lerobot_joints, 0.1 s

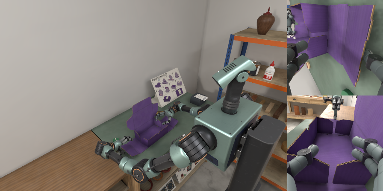R joints 42 10 32 87 -98 -25, 588 -105 84, -4 99 -14, 99 6 15, 55, tips 0 -36 145, 12 36 147, -12 36 147. L joints 33 22 56 74 -99 -95, 574 241 60, 3 -83 -55, -2 55 -83, 89, tips 0 53 145, 12 -52 146, -12 -53 146. Torso joints 754. Base. Camera -195 714 1008, 66 -55 -51, -66 -75 -4
{"right_j1.pos": 41.8, "right_j2.pos": 9.6, "right_j3.pos": 32.5, "right_j4.pos": 87.0, "right_j5.pos": -98.1, "right_j6.pos": -25.3, "right_grip.pos": 43, "right_thumb_x.pos": 0.0, "right_thumb_y.pos": -36.2, "right_thumb_z.pos": 145.4, "right_index_x.pos": 11.5, "right_index_y.pos": 35.7, "right_index_z.pos": 146.8, "right_middle_x.pos": -11.5, "right_middle_y.pos": 35.8, "right_middle_z.pos": 147.0, "left_j1.pos": 33.4, "left_j2.pos": 22.2, "left_j3.pos": 56.0, "left_j4.pos": 74.4, "left_j5.pos": -99.1, "left_j6.pos": -94.5, "left_grip.pos": 70, "left_thumb_x.pos": 0.0, "left_thumb_y.pos": 53.4, "left_thumb_z.pos": 145.4, "left_index_x.pos": 11.5, "left_index_y.pos": -51.9, "left_index_z.pos": 146.5, "left_middle_x.pos": -11.5, "left_middle_y.pos": -53.2, "left_middle_z.pos": 146.3, "t1.pos": 753.8, "forward.pos": 0.0, "left.pos": 0.0, "turn_left.pos": 0.0}

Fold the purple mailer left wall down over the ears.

{"right_j1.pos": 42.3, "right_j2.pos": 9.6, "right_j3.pos": 30.5, "right_j4.pos": 86.5, "right_j5.pos": -98.1, "right_j6.pos": -26.1, "right_grip.pos": 44, "right_thumb_x.pos": 0.0, "right_thumb_y.pos": -38.1, "right_thumb_z.pos": 145.4, "right_index_x.pos": 11.5, "right_index_y.pos": 35.6, "right_index_z.pos": 146.1, "right_middle_x.pos": -11.5, "right_middle_y.pos": 34.7, "right_middle_z.pos": 147.1, "left_j1.pos": 32.6, "left_j2.pos": 20.5, "left_j3.pos": 57.9, "left_j4.pos": 74.2, "left_j5.pos": -98.3, "left_j6.pos": -93.0, "left_grip.pos": 71, "left_thumb_x.pos": 0.0, "left_thumb_y.pos": 53.6, "left_thumb_z.pos": 145.4, "left_index_x.pos": 11.5, "left_index_y.pos": -51.3, "left_index_z.pos": 146.3, "left_middle_x.pos": -11.5, "left_middle_y.pos": -53.5, "left_middle_z.pos": 146.6, "t1.pos": 753.3, "forward.pos": 0.0, "left.pos": -0.1, "turn_left.pos": 0.0}
